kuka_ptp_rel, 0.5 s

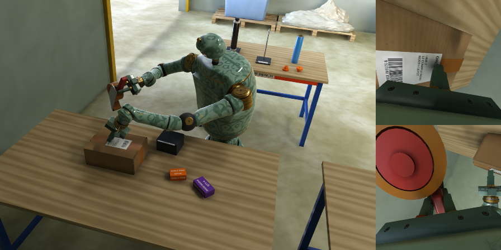R joints 39 60 -31 131 7 -51 -134, 601 -257 230, 98 20 -1, -17 81 -56, 22. L joints 88 -1 -40 42 75 -90 100, 755 29 120, 37 -36 -86, 61 -60 52, 0. Torso joints 198. Base. Camera 1107 1372 1149, -42 -71 -57, -87 49 5

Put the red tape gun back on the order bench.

R: PTP_REL {A1 0.02, A2 -0.02, A3 -0.01, A4 0.10, A5 0.03, A6 -0.13, A7 -0.01}
R: GRIP(0.5)
L: PTP_REL {A1 -0.44, A2 6.37, A3 3.17, A4 17.45, A5 8.33, A6 -17.17, A7 13.89}
L: GRIP(42.5)
